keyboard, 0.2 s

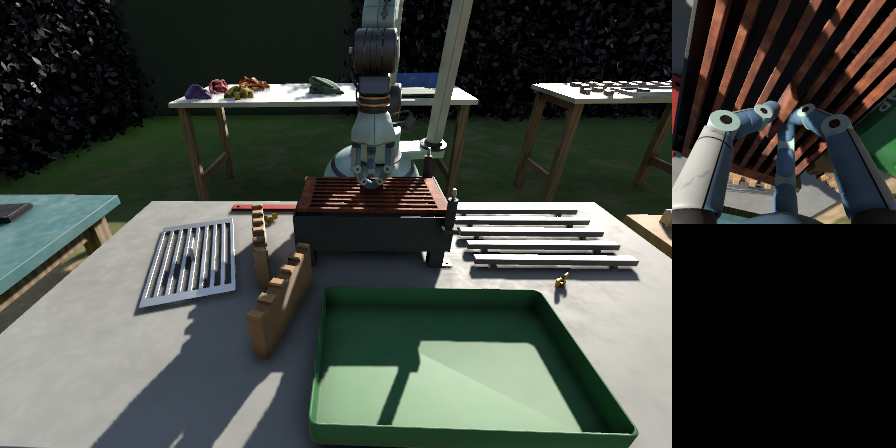R 71 293 686, 0 100 0, -4 0 -100, 2, tips 0 -12 147, 5 6 146, -5 6 145. Base. Camera 451, -1 50 87, 100 2 0

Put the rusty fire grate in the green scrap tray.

> a1 r10 z28
